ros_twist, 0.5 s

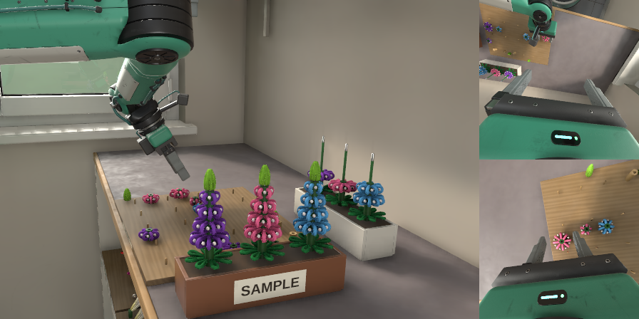R 586 -24 74, 50 -2 -86, -3 -100 1, 56. L 626 63 431, 0 0 -100, 0 100 0, 110. Base. Camera 315 -996 358, 38 89 -25, 92 -39 2

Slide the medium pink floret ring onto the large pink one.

right_twist: {linear: {x: -0.004, y: -0.005, z: -0.077}, angular: {x: 0.01, y: -0.02, z: 0.00}}
right_gripper: {position: 0.056}
left_twist: {linear: {x: 0.000, y: 0.000, z: 0.000}, angular: {x: 0.00, y: 0.00, z: 0.00}}
left_gripper: {position: 0.110}
cmd_vel: {linear: {x: 0.000, y: 0.000}, angular: {z: 0.000}}
